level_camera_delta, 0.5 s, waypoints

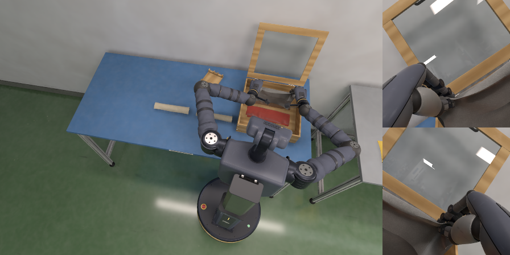R 619 1306 938, -2 81 58, 12 -58 81, 0, tips 15 41 124, 24 52 126, 4 51 124, -12 47 122, -28 49 109. L 414 1303 992, 30 81 50, -29 58 -76, 0, tips 14 -37 126, 22 -50 125, 4 -51 126, -13 -47 122, -27 -49 109. Base. Camera 2341, -3 88 47, 100 4 0

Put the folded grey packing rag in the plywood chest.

R519595573497499501500t502516493i497488495m500498499r500500500l500500500 L520595573497500501500t503477492i498509496m500507496r500499500
